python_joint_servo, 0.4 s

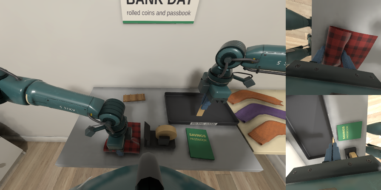R joints 108 51 -111 110 -81 81 -34, 432 -223 918, 0 0 -100, -100 0 0, 1. L joints 87 33 -110 124 -105 73 3, 319 94 796, 0 -1 -100, 100 -1 0, 52. Torso joints 339. Base. Camera 112 3 1271, 72 3 -69, 4 -100 0
right.servo_j([1.889, 0.887, -1.930, 1.917, -1.418, 1.408, -0.589])
right.gripper.move(0.001)
left.servo_j([1.518, 0.580, -1.919, 2.171, -1.825, 1.280, 0.059])
left.gripper.move(0.052)
torso.move(0.339)
base.move(0.000, 0.000, 0.000)

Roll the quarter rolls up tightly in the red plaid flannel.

right.servo_j([1.888, 0.887, -1.931, 1.916, -1.419, 1.408, -0.591])
right.gripper.move(0.000)
left.servo_j([1.508, 0.561, -1.868, 2.011, -1.568, 1.322, -0.152])
left.gripper.move(0.067)
